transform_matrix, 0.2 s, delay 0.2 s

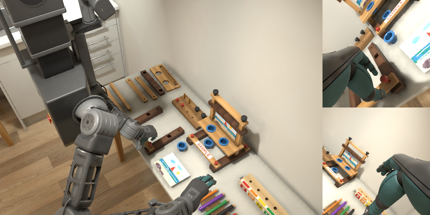R 236 -561 372, 39 14 -91, 86 30 41, 96, tips 15 -12 123, 21 106 124, 4 106 125, -13 107 122. L 291 -86 94, -4 27 -96, -100 0 4, 22, tips 15 -21 124, 15 -73 126, 7 -43 74, -10 -40 66. Base. Camera -114 -946 1366, 34 59 -73, 85 -53 -3
right matrix: -0.333 0.859 0.389 0.236 0.943 0.304 0.138 -0.561 0.000 0.412 -0.911 0.372; gripper: 0.096; thumb: 0.015 -0.012 0.123; index: 0.021 0.106 0.124; middle: 0.004 0.106 0.125; ring: -0.013 0.107 0.122
left matrix: -0.016 -0.999 -0.040 0.291 -0.964 0.005 0.265 -0.086 -0.265 0.042 -0.963 0.094; gripper: 0.022; thumb: 0.015 -0.021 0.124; index: 0.015 -0.073 0.126; middle: 0.007 -0.043 0.074; ring: -0.010 -0.040 0.066
base: 0.000 0.000 0.000

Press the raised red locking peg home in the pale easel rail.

right matrix: -0.333 0.859 0.389 0.236 0.943 0.304 0.137 -0.562 0.000 0.412 -0.911 0.372
left matrix: -0.007 -1.000 -0.022 0.280 -0.994 0.005 0.105 -0.084 -0.105 0.023 -0.994 0.095; index: 0.015 -0.072 0.126; ring: -0.010 -0.041 0.065
